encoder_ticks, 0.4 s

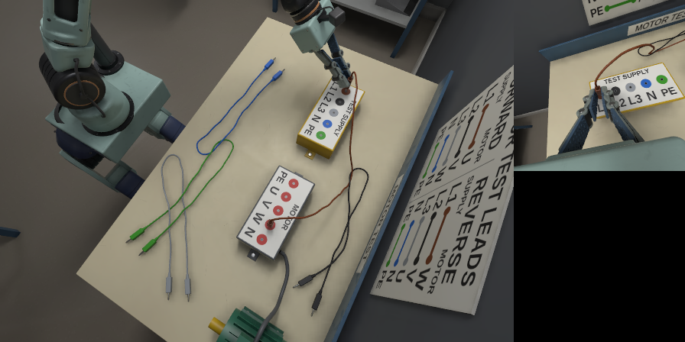R joints -66 30 -25 98 -35 29 74, 561 363 102, 66 0 -75, -1 -100 0, 11. Torso joints 233. Base. Camera 631 -142 700, -21 28 -94, 86 50 -5
1303,2390,1760,3163,1645,2380,2895,11,233,0,0,2048

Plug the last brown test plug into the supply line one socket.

1295,2410,1750,3172,1637,2356,2917,0,233,0,0,2048
